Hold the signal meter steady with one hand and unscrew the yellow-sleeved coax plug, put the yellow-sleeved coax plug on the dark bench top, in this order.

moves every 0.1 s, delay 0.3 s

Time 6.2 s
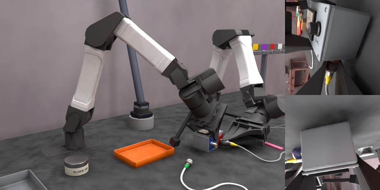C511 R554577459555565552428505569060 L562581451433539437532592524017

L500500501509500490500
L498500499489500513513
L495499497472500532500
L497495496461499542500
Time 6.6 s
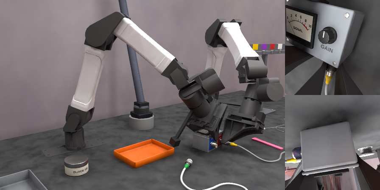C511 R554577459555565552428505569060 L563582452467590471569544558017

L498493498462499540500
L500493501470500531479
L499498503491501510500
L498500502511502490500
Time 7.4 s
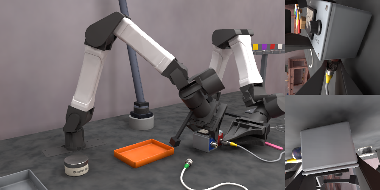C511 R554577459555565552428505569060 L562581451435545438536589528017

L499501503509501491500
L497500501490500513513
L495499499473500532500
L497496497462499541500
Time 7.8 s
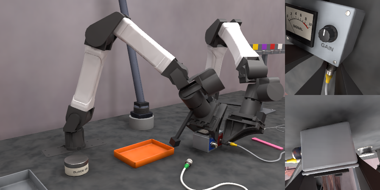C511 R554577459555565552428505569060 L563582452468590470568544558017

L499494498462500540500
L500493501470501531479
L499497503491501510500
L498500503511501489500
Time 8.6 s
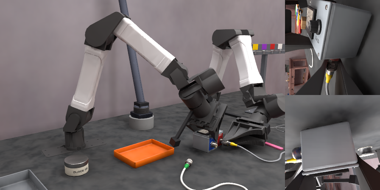C511 R554577459555565552427506569060 L563581451435544438535590527017

L499502504519501479500
hold
hold
hold
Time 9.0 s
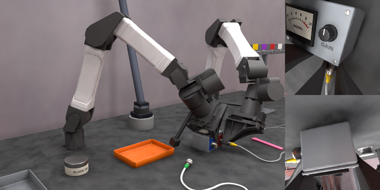C511 R554577459555565552428505569060 L563582452468590470569544558017

L496502501492500511509
L495502500482500523513
L494500498470500536500
L496495496462500542500
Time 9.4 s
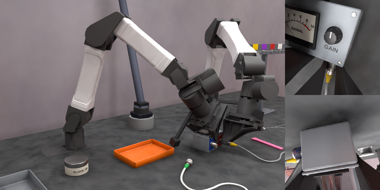C511 R554577459555565552428505569060 L563582452476594476572534561017

L498492497462500540500
L499492500470501531479
L499497503491501510500
L499500503512501489500
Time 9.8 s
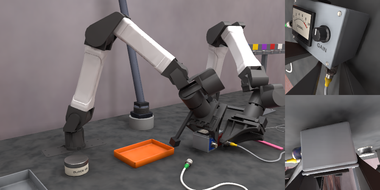C511 R554577459555565553427505569060 L562582451445565448549576543030

L498502503529501471500
L499502504539501461500
L499501505538501461500
L499500504529501469508
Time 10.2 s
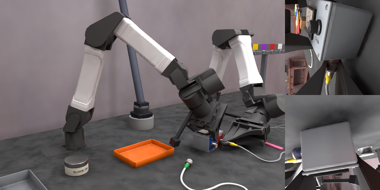C511 R554577459555565553427505569060 L562582450435545438536589528017

L497499502509501491500
L496499500489500514513
L493498498471500534500
L496494496461499543500
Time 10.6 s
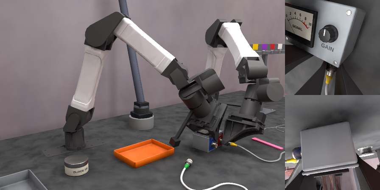C511 R554577459555565552428505569060 L563582452469590471569543559017

L498492498462500541500
L501493501470501531479
L500498503491501510500
L500502503512501488500
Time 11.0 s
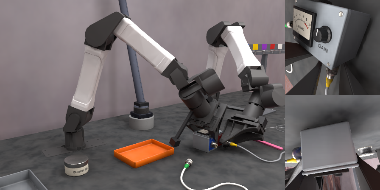C511 R554577459555565552428505569060 L562582451445565448549576543030

L499502503529501471500
L499503505539501460500
L500502505537501460500
L500501504529501469508
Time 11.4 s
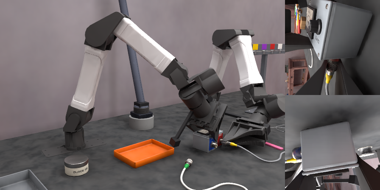C511 R554577459555565552427505569060 L562581450435545439536589528017

L498500502509500491500
L497499500489500513513
L494498498472500533500
L496495497462500542500
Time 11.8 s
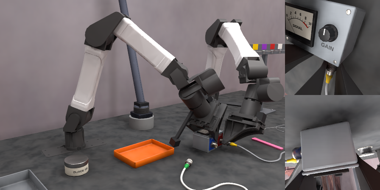C511 R554577459555565552428505569060 L563582452464587467567549557017

L498493499463500540500
L500493502471500531479
L499498503491501510500
L499502503512501488500
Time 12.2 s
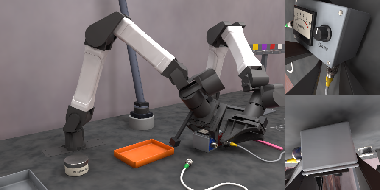C511 R554577459555565552428505569060 L562582451444565448549576542030

L498502503529501471500
L499503504539501460500
L499503505537501460500
L499502504528501469509
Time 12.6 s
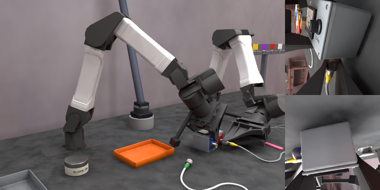C511 R554577459555565552428505569060 L562581451435545439535589528017

L497501502509500491500
L496500500490500513513
L494499498473500533500
L496495496462500542500
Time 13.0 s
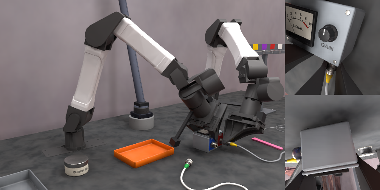C511 R554577459555565552428505569060 L563582452468590470569544558017

L499493498462500541500
L501493501470500531479
L499498503491501510500
L498500502511501489500
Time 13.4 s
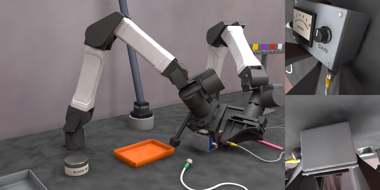C511 R554577459555565552428505569060 L562582451445566449550575543030

L498503503529501471500
L499503504539501460500
L500502504538501460500
L500501504529501469508
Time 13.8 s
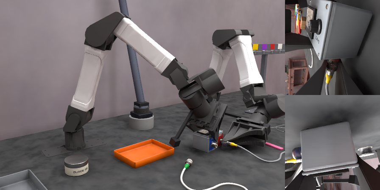C511 R554577459555565553427505569060 L562581450435544438535590527017

L498500502509501490500
L496499500489500513513
L495498497472500533500
L496494496462499542500
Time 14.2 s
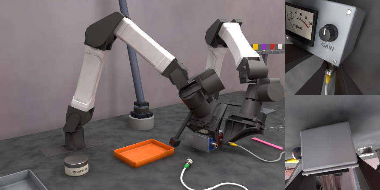C511 R554577459555565552428505569060 L563582452468590471568544559017

L499493498462500540500
L500493502470500531479
L499498503491501510500
L498502503512501489500
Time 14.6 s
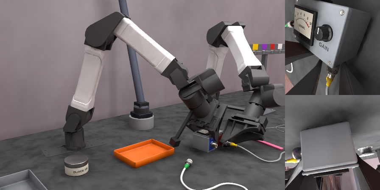C511 R554577459555565552428505569060 L562582450444565448549576542030

L498503503529502471500
L499503505539501460500
L499502505537501460500
L499501504529501469509
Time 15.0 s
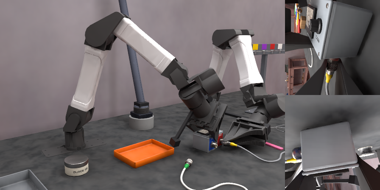C511 R554577459555565553427505569060 L563581450434541437532591525017

L497500502509501491500
L496500501490500513513
L494499499472500533500
L495495497461500543500
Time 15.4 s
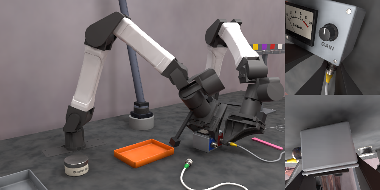C511 R554577459555565552428505569060 L563582451468590470568544558017

L498493498462500540500
L500493501471500531479
L499498503491501510500
L499502503512501489500
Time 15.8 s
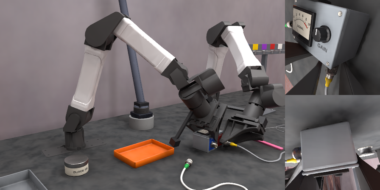C511 R554577459555565553428505569060 L562583451449572453555569548030

L499502503529501471500
L499503504539501460500
L500502505538501459500
L500501504530501467500
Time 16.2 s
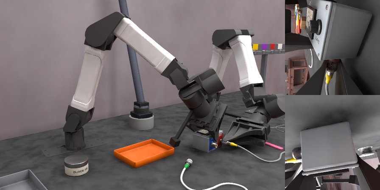C511 R554577459555565553428505569060 L562581450435545438535589528017

L499500503518501480500
hold
hold
hold
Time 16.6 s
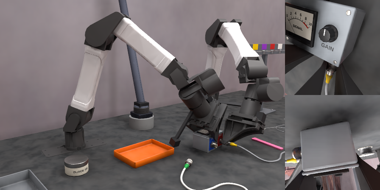C511 R554577459555565552428505569060 L563582452469590471569543559017

L496501500492500512509
L495501499482500523513
L494499497469500536500
L497495495461500543500
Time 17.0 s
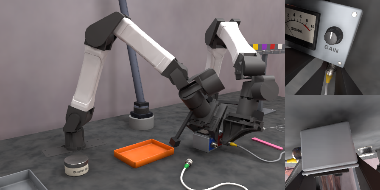C511 R554577459555565553428505569060 L563582452476594477572533561017

L498493497462500541500
L500493501471500531479
L499497504491501509500
L500502503512501488500
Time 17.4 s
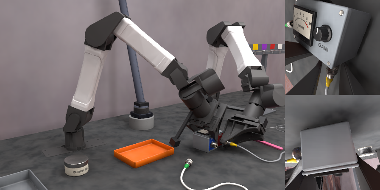C511 R554577459555565553427505569060 L562582450444565448549576542030

L499502503529502471500
L499503505538501461500
L500502505537501460500
L500501504528501469508
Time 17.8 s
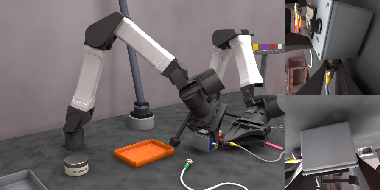C511 R554577459555565553427505569060 L562582450435546439536589528017

L498500502509501491500
L496500501489500514513
L493498499472500533500
L495494497462500542500
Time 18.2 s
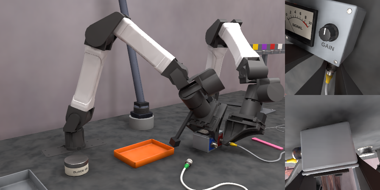C511 R554577459555565553428505569060 L563582451468590471568543559017

L498492498462500540500
L500493501470500531479
L499498503491501510500
L499502502512501489500
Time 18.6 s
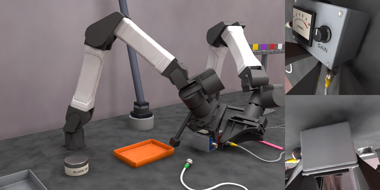C511 R554577459555565553427505569060 L562582451444566449550575543030

L498503502529501471500
L499503503539501460500
L500502504537501460500
L500501503528501469508
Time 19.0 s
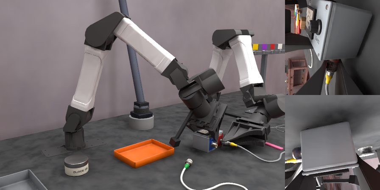C511 R554577459555565553428505569060 L562581450435545439535589528017

L499500501508500491500
L497499500489500513513
L494499497472500533500
L496495495462499542500
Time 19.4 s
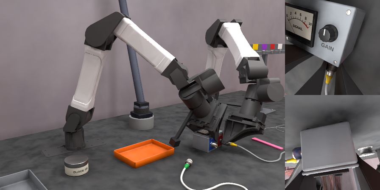C511 R554577459555565552428505569060 L563582452468590471568544558017

L498493497462499540500
L499493501470500531479
L498497504491501510500
L498501503512501489500
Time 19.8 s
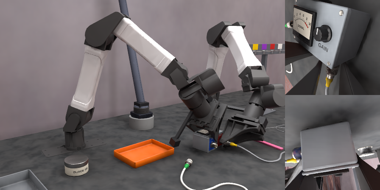C511 R554577459555565553428505569060 L562583451449573454555569548030

L498502503529502471500
L499503504539502461500
L500501505538501460500
L499500504528501469508
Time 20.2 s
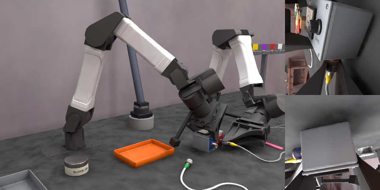C511 R554577459555565553427505569060 L562582450435545438535589528017

L498499502508501491500
L496498500489500514513
L493497498472500534500
L496494497462499543500
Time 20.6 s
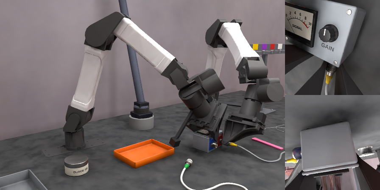C511 R554577459555565552428505569060 L563582451468590471569543559017

L498493498462500541500
L500493501470500531479
L499498503491501509500
L498500503511501489500
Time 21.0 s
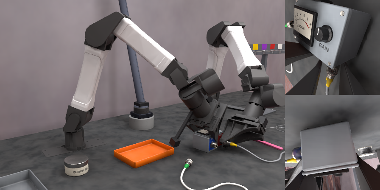C511 R554577459555565553428505569060 L562582450444565449549576543030

L498502503529502471500
L499502504539502461500
L499501505537501460500
L499500505528501468508
